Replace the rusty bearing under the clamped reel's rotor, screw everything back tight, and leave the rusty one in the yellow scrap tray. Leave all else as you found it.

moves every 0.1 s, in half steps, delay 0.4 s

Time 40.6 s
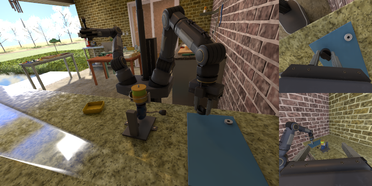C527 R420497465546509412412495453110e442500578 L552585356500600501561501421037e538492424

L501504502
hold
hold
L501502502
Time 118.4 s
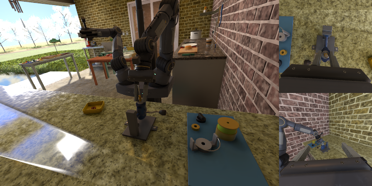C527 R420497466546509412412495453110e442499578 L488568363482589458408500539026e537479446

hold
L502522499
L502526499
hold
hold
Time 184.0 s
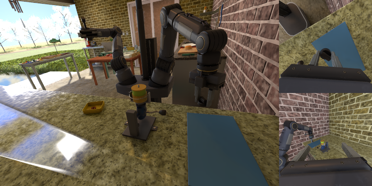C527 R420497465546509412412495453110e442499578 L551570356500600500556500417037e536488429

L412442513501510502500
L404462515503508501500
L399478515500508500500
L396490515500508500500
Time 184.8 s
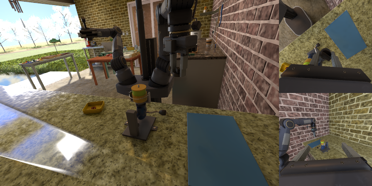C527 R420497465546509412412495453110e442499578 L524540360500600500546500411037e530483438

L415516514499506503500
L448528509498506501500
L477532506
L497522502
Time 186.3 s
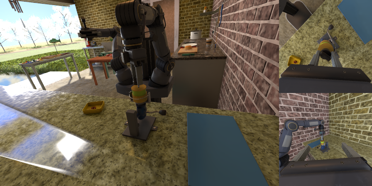C527 R420497465546509412412495453110e442499578 L489546364500600500537500407037e516486438

L501510502500452500500
L501510502500446500500
L501510502500448500500
L503510501500458500500
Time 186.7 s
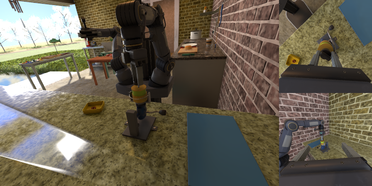C527 R420497465546509412412495453110e442499578 L489547364500600500545500411037e515486438

L503506501500476500500
hold
hold
L501500502500530500500
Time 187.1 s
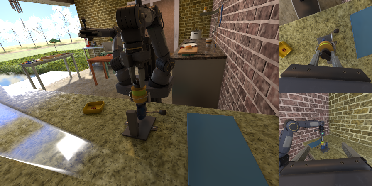C527 R420497465546509412412495453110e442499578 L489549364500600500574500433037e513486439

L501500502500568500500
L501500502500600500500
L501500502500616500500
L501500502500622500500
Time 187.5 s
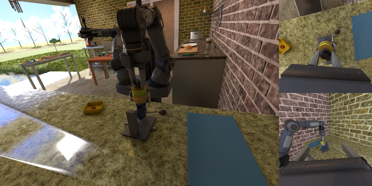C527 R420497465546509412412495453110e442499578 L489549364500600500576500434037e512486439

L501500502498624501500
L501500502498624501500
L501500502500622500500
L501500502500624500500
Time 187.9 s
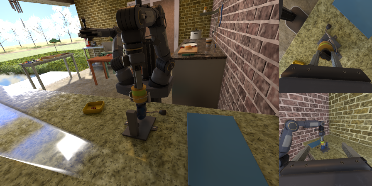C527 R420497465546509412412495453110e442499578 L489549364500600500512500401037e516486437

L501500502498624501500
L501500502500622500500
L501500502500622500500
L501500502501624502500
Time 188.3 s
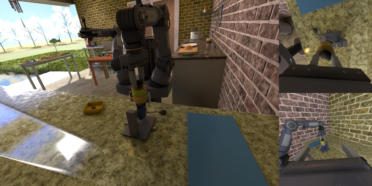C527 R420497465546509412412495453110e442499578 L489549364500600500430501429037e522486435

L501500502500624500500
L501500502500624500500e513502494
L501500502501624502500
L501500502500620500500
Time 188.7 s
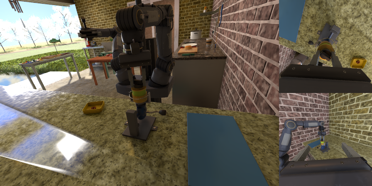C527 R420497465546509412412495453110e442499578 L489549364500600500401500510037e526487433

L503500501500622500500
L503500501500624500500
L503500501500620500500
L503500501500620500500
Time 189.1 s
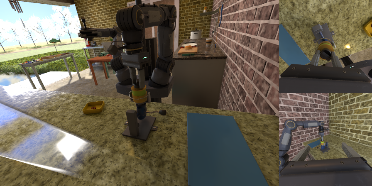C527 R420497465546509412412495453110e442499578 L489549364500600500447500585037e530487431

L501500502500620500500
L501500502500620500500
L501500502500624500500
L501500502500622500500
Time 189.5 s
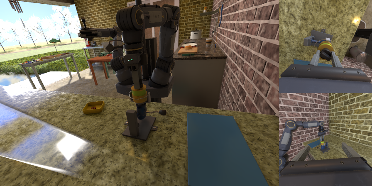C527 R420497465546509412412495453110e442499578 L489549364500600500533500594037e533488428

L501500502500618500500
L501500502500612500500
L501500502500590500500
L501500502500554500500
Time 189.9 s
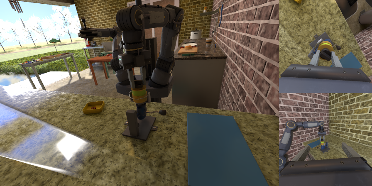C527 R420497465546509412412495453110e442499578 L489550364500600500594500534037e536490426

hold
hold
hold
L503500501500500500512
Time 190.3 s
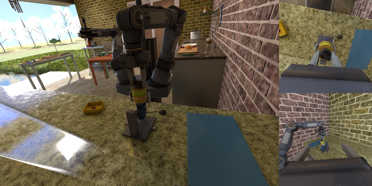C527 R420497465546509412412495453110e442499578 L489550364500600500593500462037e539492424

hold
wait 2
L501498502
hold
L501498502500480500500
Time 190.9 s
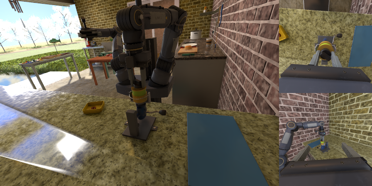C527 R420497465546509412412495453110e442499578 L489550364500600500591500459040e539492424

L501498502500446500500
L499498503498412501500
L501498504498392501500
L502498503500382500500
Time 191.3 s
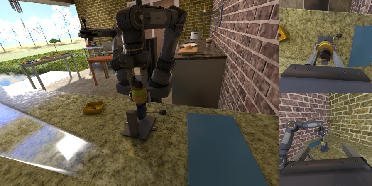C527 R420497465546509412412495453110e442499578 L489550364500600500592500460049e539492424

L501498502500378500500
L501498502500376500500
L501498502500376500500
L501498502500378500500
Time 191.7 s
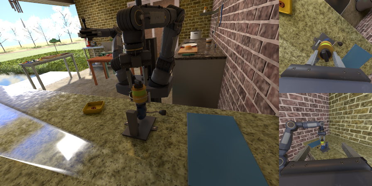C527 R420497465546509412412495453110e442499578 L489550364500600500597500525049e538491425

L501498502500378500500
L503498501500376500500
L501500502501378502500
L502500503501376502500
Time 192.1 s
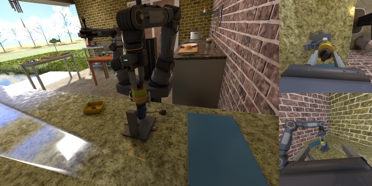C527 R420497465546509412412495453110e442499578 L489550364500600500541500591049e535489428

L502500503500378500500
L501498502500376500500
L501498502500378500500
L503498501500378500500e476496514
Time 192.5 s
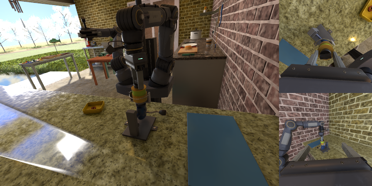C527 R420497465546509412412495453110e442499578 L489550364500600500455500589049e531488429

L501498502500380500500
L501498502500378500500
L504498502500378500500
L501498502500376500500
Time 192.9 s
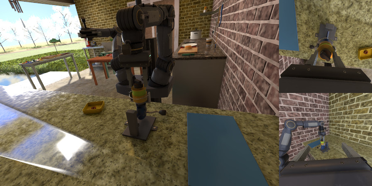C527 R420497465546509412412495453110e442499578 L489549364500600500402500520049e528487432

L501500502500378500500
L501500502500376500500
L501498502500380500500
L501498502500378500500
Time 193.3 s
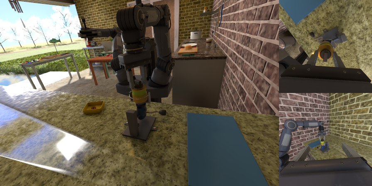C527 R420497465546509412412495453110e442499578 L489549364500600500423500436049e523486434

L503498501498378501500
L504498502498386501500
L502498503500400500500
L501500502500426500460
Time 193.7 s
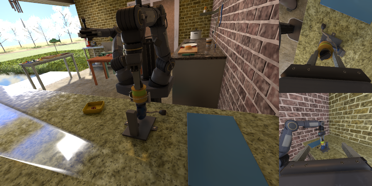C527 R420497465546509412412495453110e442499578 L489549364500600500503500400049e518486436

L501500502500466500460
L503498501500490500460
L503498501500500500460
L501498502500502500490
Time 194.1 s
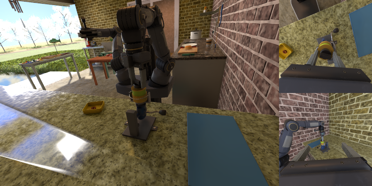C527 R420497465546509412412495453110e442499578 L489549364500600500573500432049e513486439

L501498502500502500490
L501498502500520500490
L501498502500554500500
L501498502500588500500
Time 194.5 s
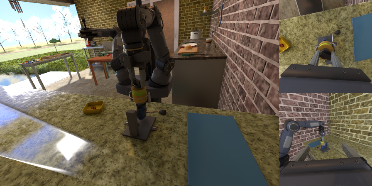C527 R420497465546509412412495453110e442499578 L489549364500600500579500438038e512487439

L501498502500608500500
L501498502500618500500
L501498502498622501500
L501498502498620501500
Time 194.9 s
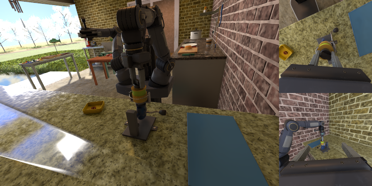C527 R420497465546509412412495453110e442499578 L489549364500600500560500420038e513486438

L501498502500622500500
L501498502498622501500
L501498502498620501500
L501498502498622501500
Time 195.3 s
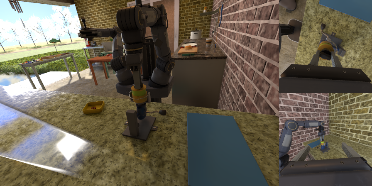C527 R420497465546509412412495453110e442499578 L489549364500600500478500403038e519486436

L501498502498622501500
L501498502500624500500
L501498502501622502500
L501498502501622502500
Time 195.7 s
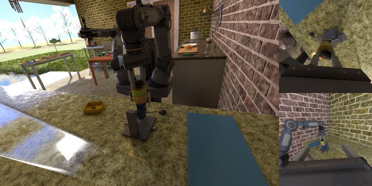C527 R420497465546509412412495453110e442499578 L489550364500600500410501456038e524486434

L501498502501624502500
L501498502501622502500
L501498502501622502500
L501498502501620502500e511504495
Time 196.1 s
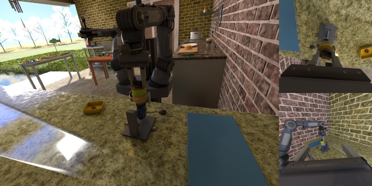C527 R420497465546509412412495453110e442499578 L489550364501600500410501543038e528487432

L501498502500620500500
L501498502500622500500
L501498502500622500500
L503498501500622500500
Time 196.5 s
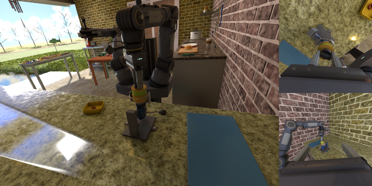C527 R420497465546509412412495453110e442499578 L489550364500600500478500598038e532488429

L503498501500622500500
L503498501500620500500
L503498501500622500500
L503498501500616500500
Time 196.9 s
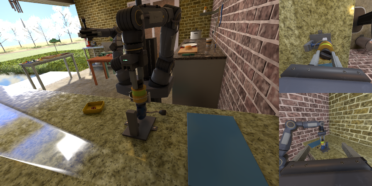C527 R420497465546509412412495453110e442500578 L489550364500600500563500578038e534489428

L503498501500600500500
L503498501500574500500
L503498501500538500500
hold
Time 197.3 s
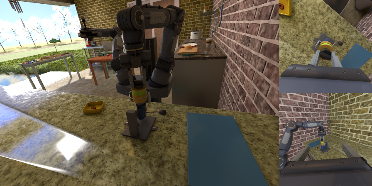C527 R420497465546509412412495453110e442500578 L489550364500600500600500501038e538491425

hold
L503498501499498498512
hold
hold
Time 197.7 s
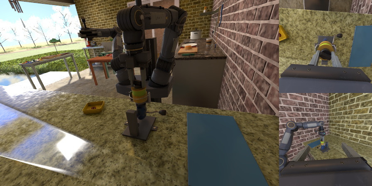C527 R420497465546509412412495453110e442499578 L489550364500600500591500458038e539492424

hold
L499500503500494500500
L499500503500464500500
L501498504500428500500
L502498503500400500500
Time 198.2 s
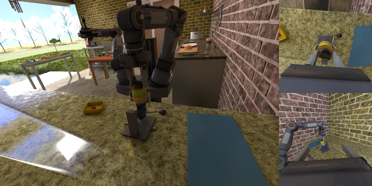C527 R420497465546509412412495453110e442499578 L489550364500600500591500459050e539492424

L501498502500386500500
L501498502500378500500
L501498502500376500500
L501500502500378500500
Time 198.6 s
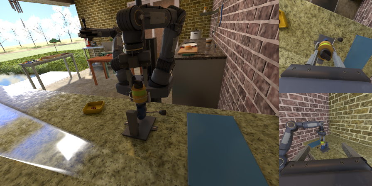C527 R420497465546509412412495453110e442500578 L489550364500600500600500493050e538491425

L501498502500376500500
L501498502500378500500
L501498502500376500500
L502500503500380500500
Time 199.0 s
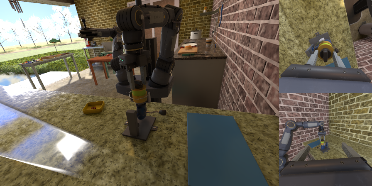C527 R420497465546509412412495453110e442500578 L489550364500600500569500573050e536490427

L502500503500380500500
L501498502500376500500
L501498502500376500500
L503498501500378500500
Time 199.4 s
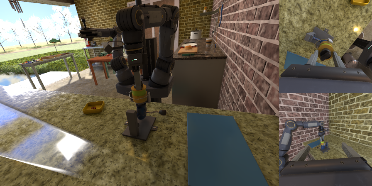C527 R420497465546509412412495453110e442500578 L489550364500600500486500599050e532488429

L503500501500378500500
L501498502500376500500
L501498502500380500500
L501498502498378501500
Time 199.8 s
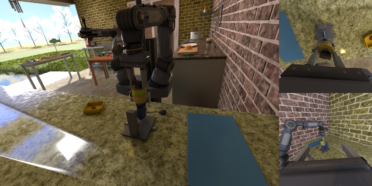C527 R420497465546509412412495453110e442500578 L489550364500600500414500551050e529487431

L501500502498376501500
L502498503501378502500e473498513
L502498503501378502500
L501498502500376500500
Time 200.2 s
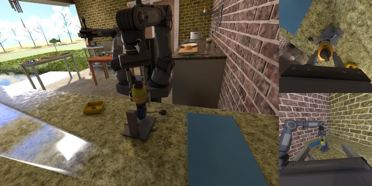C527 R420497465546509412412495453110e442500578 L489550364501600500407501464050e525487433

L501500502500380500500
L503500501500380500500
L503500501500382500500
L501498502500394500500
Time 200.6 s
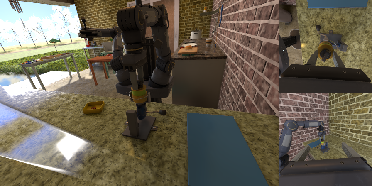C527 R420497465546509412412495453110e442500578 L489550364500600500470500404050e520486436

L501498502500408500460
L501498502500444500460
L503498501500480500460
hold
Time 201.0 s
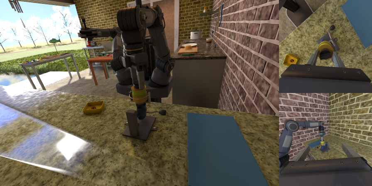C527 R420497465546509412412495453110e442500578 L489550364500600500554500416050e515486438

hold
L502500503500500500462
L502500503500506500500
L502500503500538500500
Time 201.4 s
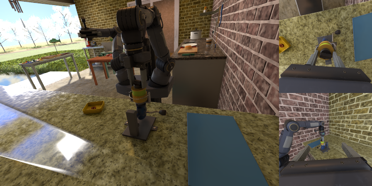C527 R420497465546509412412495453110e442500578 L488550364500600500579500438044e512487439

L502500503500572500500
L504500502500598500500
L504500502500614500500
L504500502500622500500
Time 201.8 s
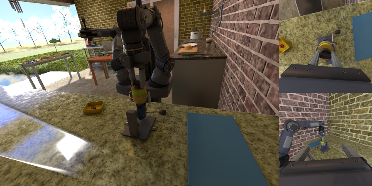C527 R420497465546509412412495453110e442500578 L489550364500600500576500435037e512487439

L504500502500622500500
L503500501500624500500
L503500501500624500500
L503500501498624501500
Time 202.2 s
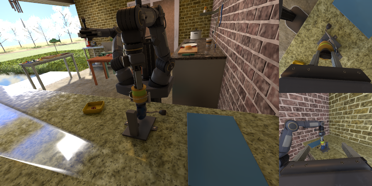C527 R420497465546509412412496453110e442500578 L488550364500600500512500401037e516486437

L503500501498624501500
L503500501500622500500
L503500501500620500500
L503500501498624501500
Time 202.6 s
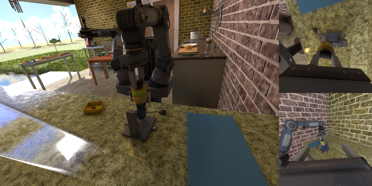C527 R420497465546509412412495453110e442500578 L489550364500600500430500429037e521486435

L503500501500624500500
L503500501500620500500
L501500502501622502500
L501500502501622502500
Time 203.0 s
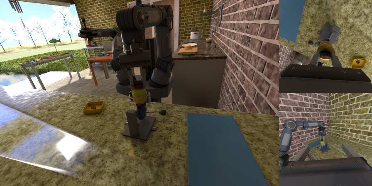C527 R420497465546509412412495453110e442500578 L489550364500600500401500512037e526487433

L501500502500622500500
L501500502500624500500
L501500502501622502500
L501500502500622500500
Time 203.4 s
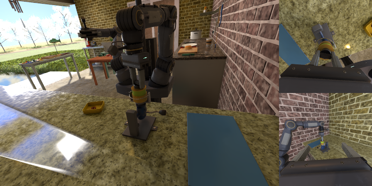C527 R420497465546509412412495453110e442500578 L489550364501600500446500584037e530488430

L501500502500622500500
L501500502500622500500
L501500502500622500500
L501500502500622500500
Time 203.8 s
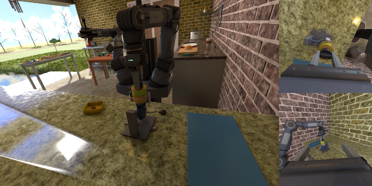C527 R420497465546509412412495453110e442500578 L489550364500600500533500594037e534489428

L502500503500620500500
L502500503500610500500
L502500503500592500500
L502500503500554500500
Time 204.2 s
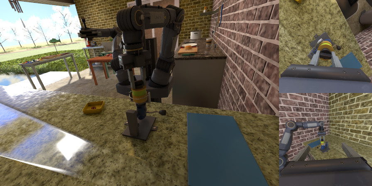C527 R420497465546509412412495453110e442500578 L489550364500600500594500534037e537490426

hold
hold
hold
L502500503500500500512
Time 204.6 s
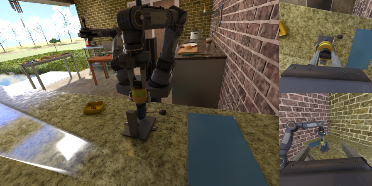C527 R420497465546509412412495453110e442500578 L489550364500600500593500462037e540492424

hold
hold
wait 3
L500498500500478500500
L501498502500444500500
